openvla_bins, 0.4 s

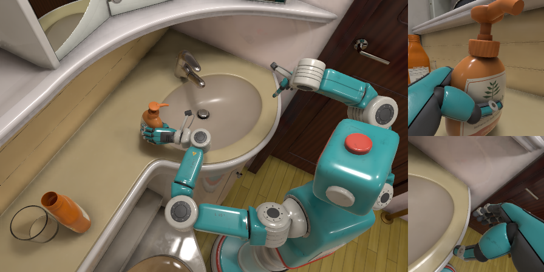R 215 -134 760, -39 41 82, 54 -62 57, 48, tips 9 2 82, 14 60 83, 2 60 83, -8 61 80, -18 60 71. L -160 -32 788, -66 -39 64, 74 -21 64, 35, tips 20 -6 81, 13 -52 83, 2 -51 83, -10 -49 80, -19 -46 72. Camera 1630, 10 -49 -87

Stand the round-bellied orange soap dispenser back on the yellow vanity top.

128 128 128 128 128 128 195 128 128 128 128 128 128 128 128 128 128 128 128 128 128 128 74 164 107 137 111 84 81 128 128 128 128 128 128 128 128 128 128 128 128 128 128 128
